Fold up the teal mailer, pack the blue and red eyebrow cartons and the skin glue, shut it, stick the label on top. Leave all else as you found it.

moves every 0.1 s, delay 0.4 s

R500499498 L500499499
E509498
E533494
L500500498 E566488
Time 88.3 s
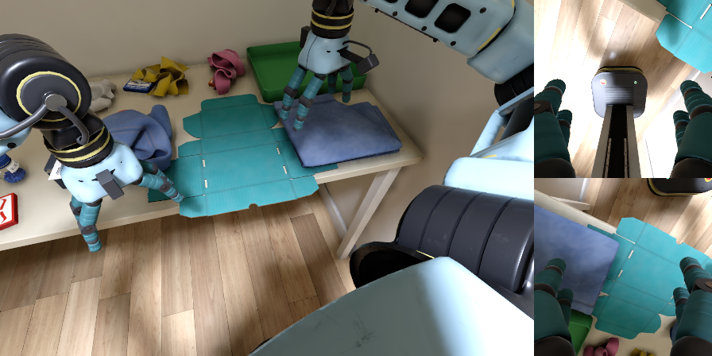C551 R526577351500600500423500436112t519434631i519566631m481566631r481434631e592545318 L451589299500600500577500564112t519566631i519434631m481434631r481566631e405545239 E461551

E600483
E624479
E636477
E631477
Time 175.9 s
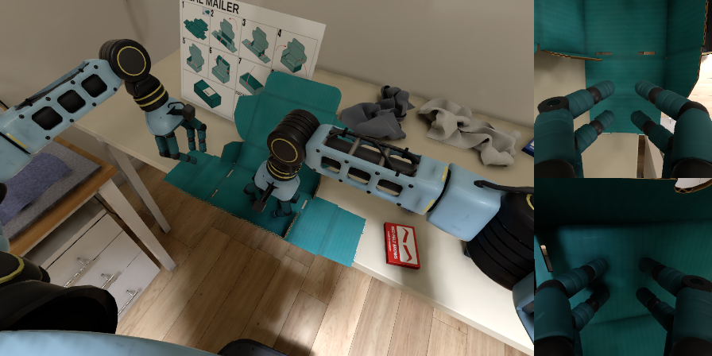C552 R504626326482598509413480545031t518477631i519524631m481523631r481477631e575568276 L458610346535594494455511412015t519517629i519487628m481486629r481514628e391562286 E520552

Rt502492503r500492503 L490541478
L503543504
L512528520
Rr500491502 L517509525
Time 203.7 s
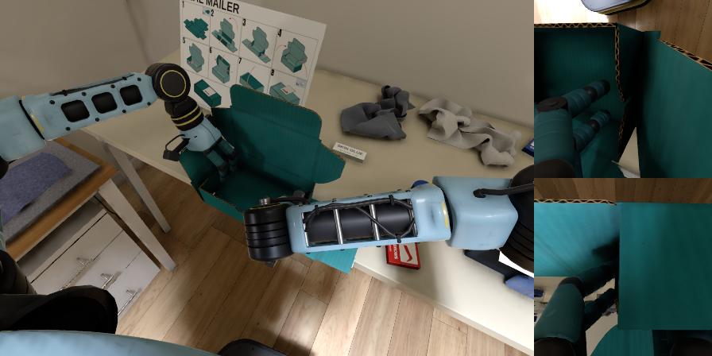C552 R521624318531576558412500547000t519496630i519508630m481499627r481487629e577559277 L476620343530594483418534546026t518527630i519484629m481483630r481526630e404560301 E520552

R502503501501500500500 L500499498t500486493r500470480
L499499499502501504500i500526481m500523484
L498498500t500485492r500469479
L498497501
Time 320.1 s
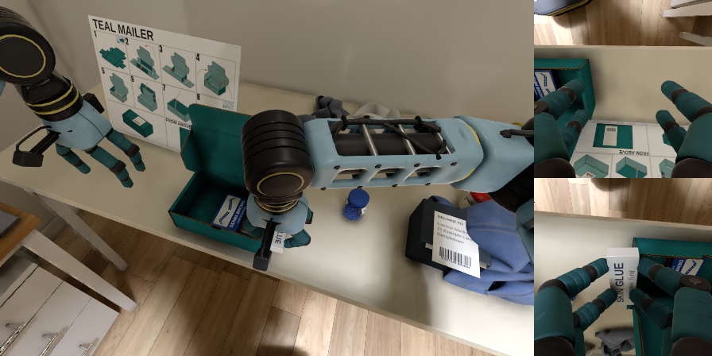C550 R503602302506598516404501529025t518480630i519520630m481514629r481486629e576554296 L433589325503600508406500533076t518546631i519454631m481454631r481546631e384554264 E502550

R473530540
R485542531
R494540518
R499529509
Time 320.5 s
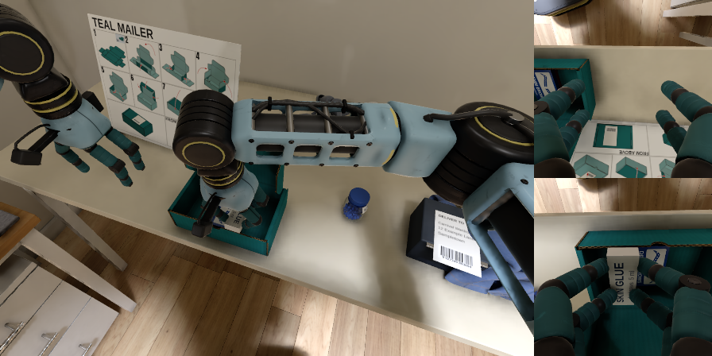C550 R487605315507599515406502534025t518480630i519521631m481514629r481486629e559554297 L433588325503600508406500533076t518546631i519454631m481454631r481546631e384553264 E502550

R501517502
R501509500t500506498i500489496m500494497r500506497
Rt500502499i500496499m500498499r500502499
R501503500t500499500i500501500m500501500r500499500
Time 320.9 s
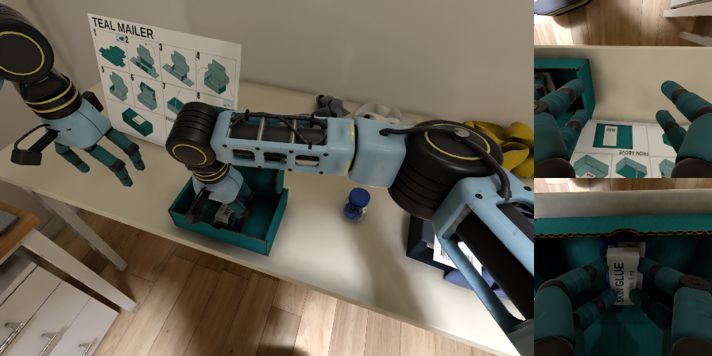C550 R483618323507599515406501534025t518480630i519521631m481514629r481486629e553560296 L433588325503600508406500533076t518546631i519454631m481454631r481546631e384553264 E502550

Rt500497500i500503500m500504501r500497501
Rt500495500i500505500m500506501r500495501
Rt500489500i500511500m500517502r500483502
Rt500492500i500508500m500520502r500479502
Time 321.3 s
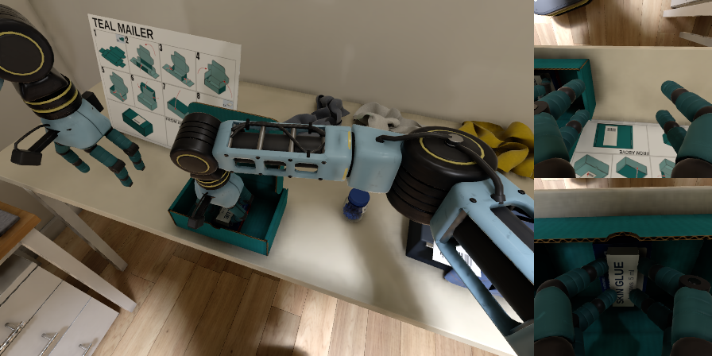C550 R482620324506598517406500534027t518479630i519522631m481514628r481485628e553561296 L433588326503600508406500533076t518546631i519454631m481454631r481546631e384554265 E502550

Rm500514502r500479502
Rt500499501m500505501r500490501
Rr500500501
Rm500499500r500504500
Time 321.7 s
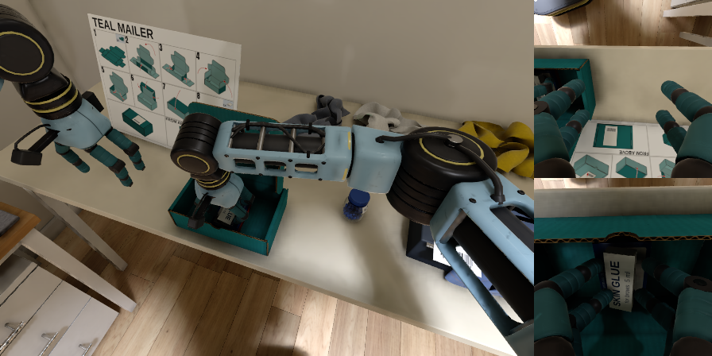C550 R482620324506598516406500534045t518469630i519530631m481528630r481473630e553561296 L433588325503600508406500533076t518546631i519454631m481454631r481546631e384553264 E502550

Rm500499500r500504500
hold
hold
hold
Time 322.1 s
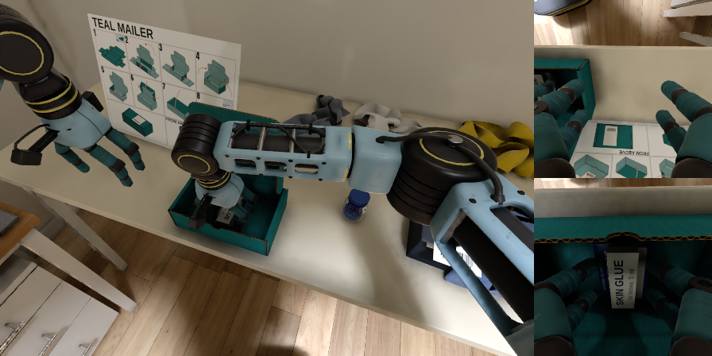C550 R483620324506599516406500534047t518468631i519532631m481533631r481465631e554561296 L433588325503600508406500533076t518546631i519454631m481454631r481546631e384553264 E502550

hold
R500491497t500488500i500512500m500511500r500489500
R500483495t500476500i500524500m500523500r500477500
R500476494i500522500m500522500
R500475493 L502498499500498500500t501493500i500506500m500506500r500495500
R501477489 L509491500501491497500t501487500i500512500m500512500r500488500
R503479486 L518483501502482495500t500488500i500512500m500512500e504495508
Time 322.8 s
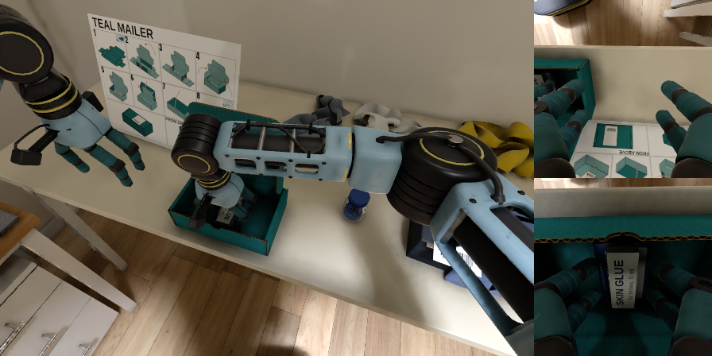C550 R482619323506599516406500533060t518461632i519537631m481538631r481462631e554560296 L433588325503600508406500533076t518546631i519454631m481454631r481546631e384553264 E502550

R505482482e504493501 L524477501502476493500t500488500i500512500m500512500r500488500e506492510
R507485480500499500500r500499500e507496501 L527474501502473492500t500488500i500512500m500512500r500488500
R510489478502496501500e514501501 L527474501502472491500t500490500i500512500m500512500r500488500
R513491478503491502500e520501501 L527474502502472491500t500496499i500507498m500508498r500492498
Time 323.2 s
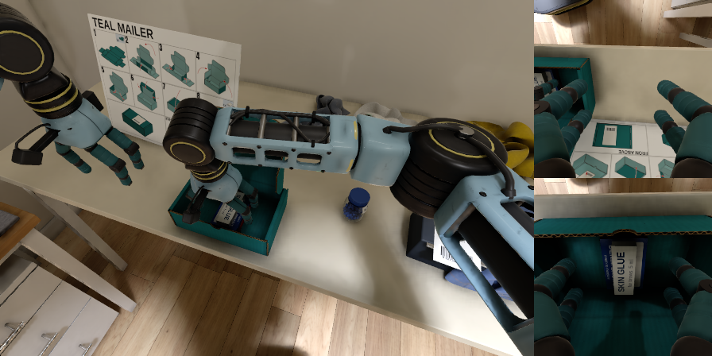C550 R482611321506598516406500533095t518444631i519555631m481556631r481445631e555557296 L434587326504600509404502528060t519537631i519461631m481461631r481539631e385553265 E502550

R517493480505484503500e526498501 L527474502502473491500t500485495i500524492m500524492r500476492
R520495482507479503500e533497500 L528475502502473492500t500494499i500509498m500509498r500491498
R523497485509476504500 L528476502502473492500t500487496i500520493m500520493r500480493
R525498487509475504500 L528476503503472492500t500507503i500490504m500490504r500509504
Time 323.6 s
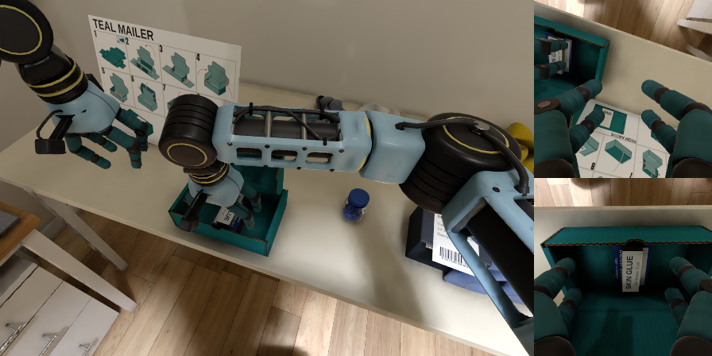C550 R484607314504598518405499531095t518444631i519555631m481556631r481444631e559557297 L443579327510599513401510497033t519524631i519475631m481475631r481526631e387551269 E502550

R527499489509474504500 L530478503503472491500
R527499489509474504500 L531481504503472491500e514489515
R527499490509474504500 L533485506502472491500
R526499491509474504500 L534488507502472491500r500503500
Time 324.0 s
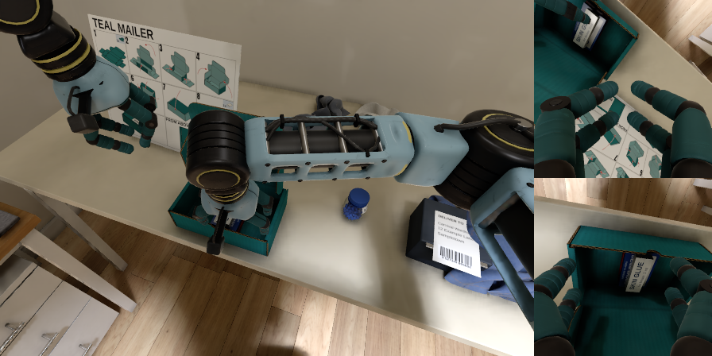C550 R491605309495596527401493507095t518444631i519556631m481556631r481444631e572556296 L452570328514597520408520466004t519512628i519492626m481492626r481508626e391548274 E502550

R526500492509474504500 L535491508502472491500i500499500
R527501493509474504500 L535493508503473492500
R527502496509475504500 L536493508503473492500
R527502500509475504500 L536494508503474492500
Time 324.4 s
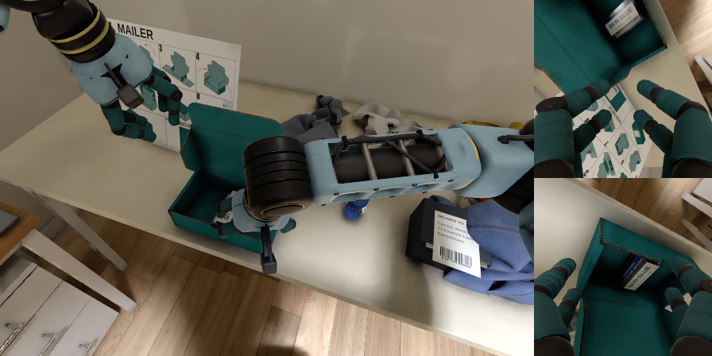C550 R499604306481592534404489476095t518444631i519556631m481556631r481444631e588556292 L462565330515595527427529439027t519522631i519478631m481479631r481521631e396545280 E502550

R525504505509475504500 L535494509502478493500
R523505510510474504500 L534496510502484495500
R519508515510474504500 L530502512501491497500
R515510518510474505500 L525508513
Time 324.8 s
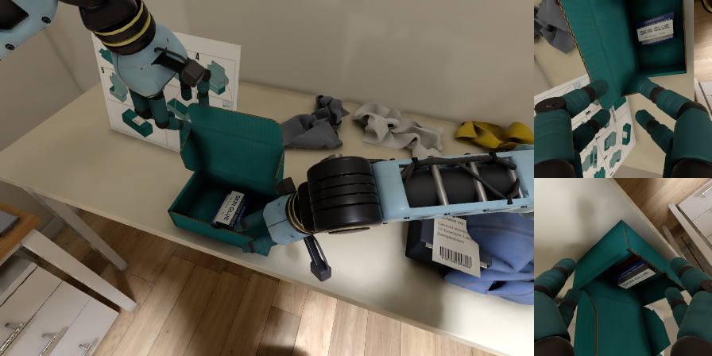C550 R507605304465587535416488447095t518444631i519556631m481556631r481444631e605558282 L474562333514593534453537420028t519522631i519478631m481478631r481522631e404543287 E502550

R508513519509474505500 L515508510
R501515518509475505500 L507505505
R495517516509478504500
R492518513507483503500
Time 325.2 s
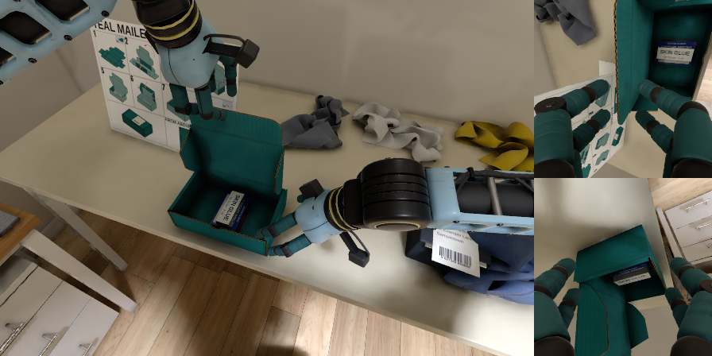C550 R514607308451581531437492423095t518444631i519556631m481556631r481444631e616559271 L485561338512592538470540413028t519522631i519478631m481478631r481522631e413541292 E502550

R492516509505489502500
R493513504
R496512501e496501505
R498512499e497502503
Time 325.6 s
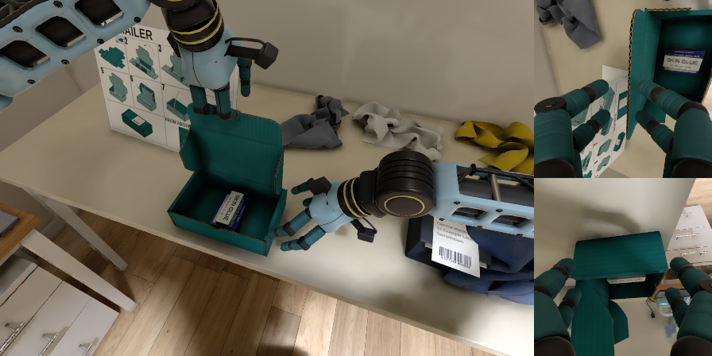C550 R514612314439576523462498408095t518444631i519556631m481556631r481444631e617562269 L488563340513592538471540413028t519522631i519478631m481478631r481522631e415542293 E502550

hold
R500508499
hold
L499500501
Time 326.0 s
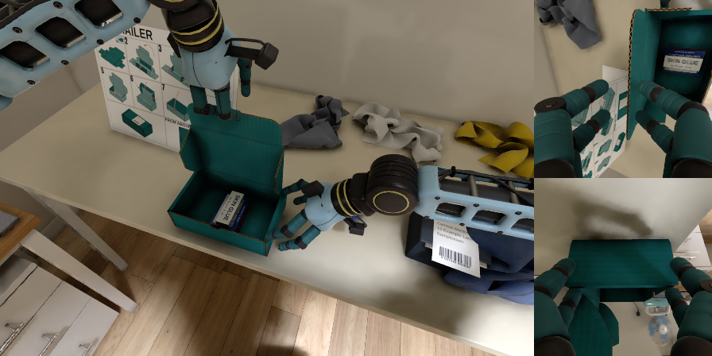C550 R512616316436574522468500405095t518444631i519556631m481556631r481444631e615563271 L488563340513591538471540413028t519522631i519478631m481478631r481522631e415542293 E502550

hold
Rr500502501
hold
Rm500499500
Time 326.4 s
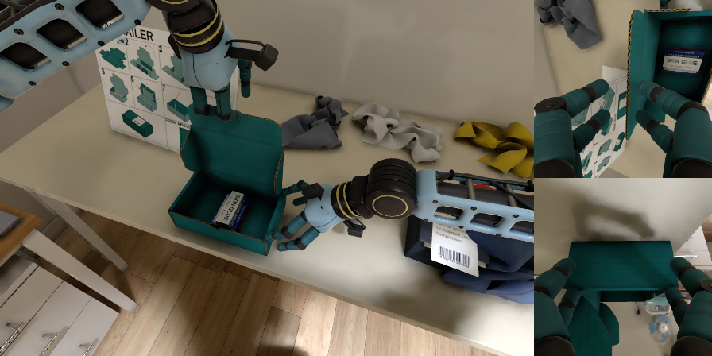C550 R512617317435573522467500405095t518444631i519556631m481557631r481443631e615564271 L488564340513591538471540413028t519522631i519478631m481478631r481522631e415542294 E502550

L499500501
L498500501
Rr500503501
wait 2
Rm500498501 L500508501499500500500
L501517501497501501500t500495500i500505500m500505500r500495500
L501523501
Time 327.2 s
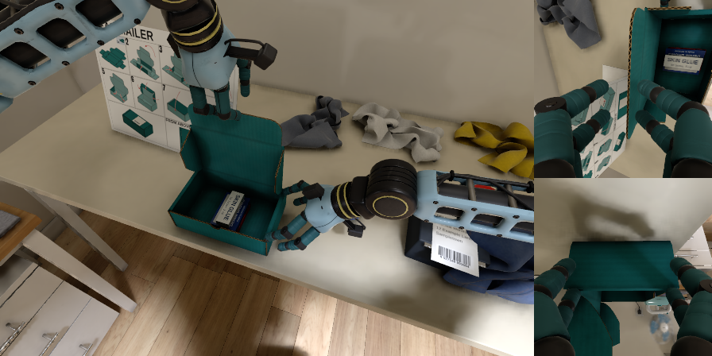C550 R512617317435573523467500406095t518444631i519556631m481557630r481443631e615564271 L487564340513591538471540413028t519522631i519478631m481478631r481522631e414542294 E502550

L500524501t500495500i500505500m500506500e498507500
Rr500504502 L500517500t500495500i500505500m500506500r500495500
Lt500495500i500505500m500506500r500495500
Rm500497502 Lt500495500i500505500m500506500
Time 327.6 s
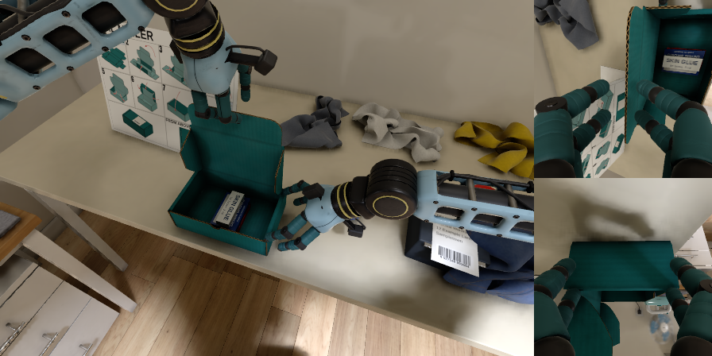C550 R512617317435573523467500406095t518444631i519556631m481557631r481443631e615564271 L488568341512592536470538413021t519518631i519481631m481481631r481519631e414544294 E502550

Rr500504501 Lt500495500i500505500m500506500r500495500
Lt500495500i500505500m500506500r500495500
Rm500497501 Lt500495500i500505500m500506500r500495500
Rr500504501 Lt500495500i500505500m500501500r500495500
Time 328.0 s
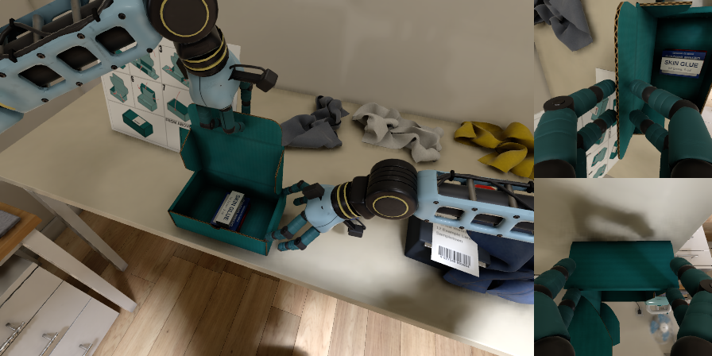C550 R512617317435573523467500406095t518444631i519556631m481557631r481443631e616564271 L488572341512593536469538413010t519513631i519486631m481488631r481514631e414545294 E502550

L499500499501500499500t500500499i500501500r500495500
Rr500505501 L497501495508500497500t500495498i500506498m500508497r500495498
L495503490515500495500t500490495i500516492m500519491r500488493
L494506485520500493500t500485492i500524486m500526485r500480488
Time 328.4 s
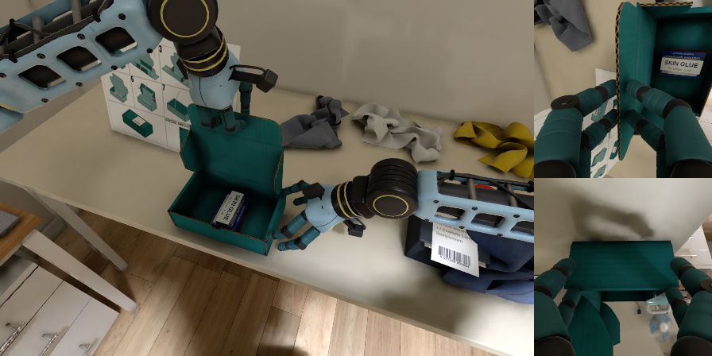C550 R512617317435573522467500405095t518444631i519556631m481557631r481443631e615564271 L488572341512593536469538413001t519508632i519491632m481491632r481509631e414545294 E502550

Rm500496500 L493508485522500492500t500484491i500524485m500526484r500479487
L495510488523500492500t500485492i500524486
L497513494523500492500t500486493m500525485r500480489
Rm500496501 L499515501523500491500
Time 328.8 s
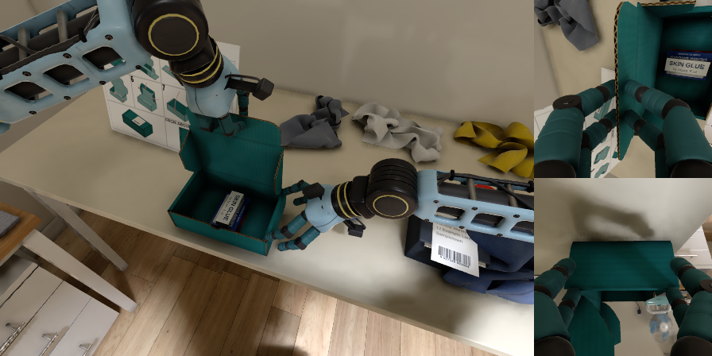C550 R512617317435573522467500405095t518444631i519556631m481557631r481443631e615564271 L487573338516586548471551419000t519506631i519492631m481493632r481507630e407547291 E502550

Rr500506502 L501518507522500492500
Rr500507502 L503521513519500493500
L505523518515500494500
Rr500508502 L507525522
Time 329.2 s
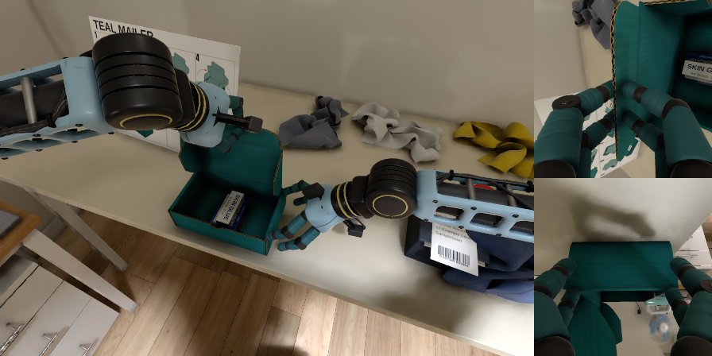C550 R513617317435573522467500405095t518444631i519556631m481556631r481442631e615564272 L486574336524567570477574436000t519504629i519491631m481491632r481505629e399552285 E502550

L508526525e508512506
Rm500497501r500509502 L509526528e511509509
L509528529t500488494i500525487e514510510
L509531529m500527485r500482489e515512510
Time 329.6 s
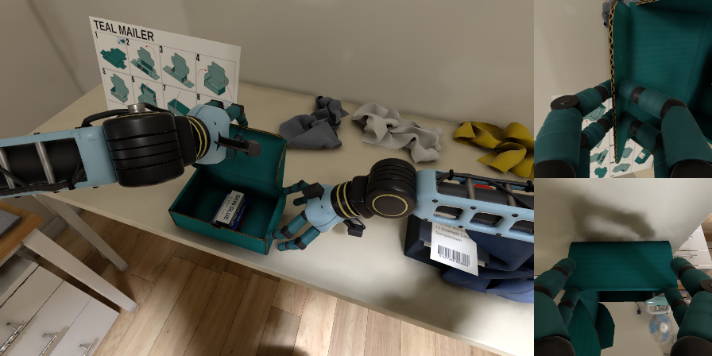C550 R513617317435573522467500405095t518444631i519556631m481556631r481442631e615564272 L488579341528550582483586452000t519502629i519490632m481490632r481503628e397559283 E502550

L509532527e514513509
L506526519t500486492i500524487m500526486r500480487e510510506
Rr500509502 L502515507499500500500t500489494i500518491m500520490r500485491
L496498491t500496498i500506497m500507497r500494497
